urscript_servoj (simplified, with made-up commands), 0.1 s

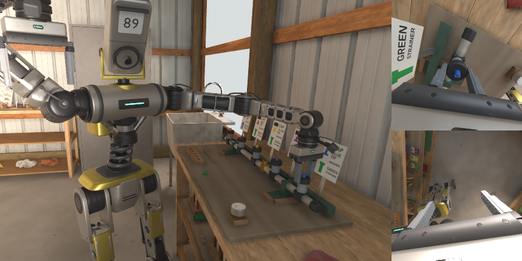R joints 17 137 17 109 -33 104 -154, 255 -311 467, 0 0 -100, 0 -100 0, 110. L joints 84 46 -86 55 87 -87 -10, 557 400 133, 0 0 -100, -32 -95 0, 45. Torso joints 472. Base. Camera 909 -460 499, -71 67 -23, 68 73 2
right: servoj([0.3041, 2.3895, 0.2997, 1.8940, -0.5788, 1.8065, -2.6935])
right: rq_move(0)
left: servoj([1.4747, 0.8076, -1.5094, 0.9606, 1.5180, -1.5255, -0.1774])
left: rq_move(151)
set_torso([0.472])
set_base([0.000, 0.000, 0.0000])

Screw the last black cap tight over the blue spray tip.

right: servoj([0.3056, 2.3883, 0.2989, 1.8948, -0.5792, 1.8067, -2.6934])
left: servoj([1.4668, 0.8089, -1.4894, 0.9637, 1.5056, -1.5328, -0.6300])
left: rq_move(174)
set_base([0.000, 0.000, 0.0003])
